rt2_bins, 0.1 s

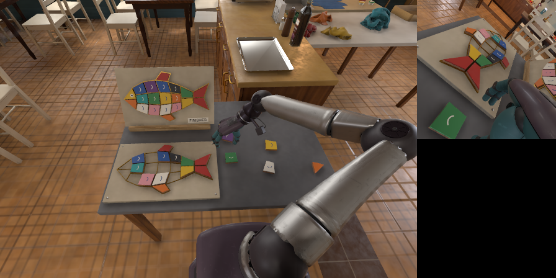R 493 49 66, 0 1 -100, -8 100 1, 60, tips 15 9 124, 24 84 125, 7 85 126, -10 40 66, -21 39 60. Base. Head -3 52. Camera 18 149 705, 62 -3 -79, -5 -100 0

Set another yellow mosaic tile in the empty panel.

0 130 107 128 128 128 126 95 128 128 128 128 128 128 128 128 128 128 128 128 128 128 128 128 128 128 128 128
